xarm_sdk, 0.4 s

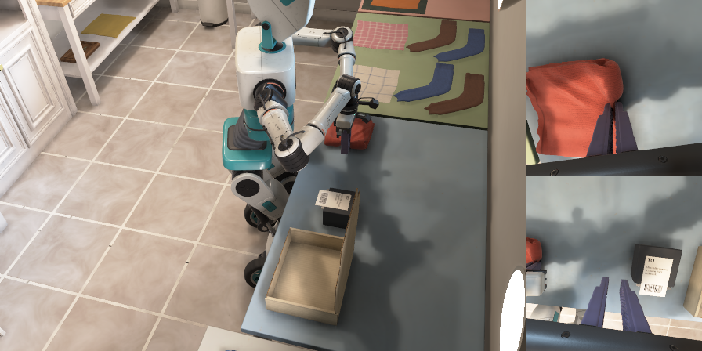R 300 -329 217, 0 0 -100, -34 -94 0, 20. L 344 -75 20, 8 24 -97, -31 -92 -26, 5. Base. Camera 64 -1725 1452, -3 72 -69, 100 -2 -7
right.set_servo_cartesian([300.2, -329.2, 217.4, 179.9, 0.0, -19.9])
right.set_gripper_position(133)
left.set_servo_cartesian([343.9, -74.8, 20.1, -165.1, 0.1, -18.4])
left.set_gripper_position(36)
base.move(0.0, 0.0, 0.0)

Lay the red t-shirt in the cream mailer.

right.set_servo_cartesian([300.2, -329.2, 217.4, 179.9, 0.0, -20.0])
left.set_servo_cartesian([345.0, -72.4, 21.8, -165.2, 0.1, -18.4])
left.set_gripper_position(43)
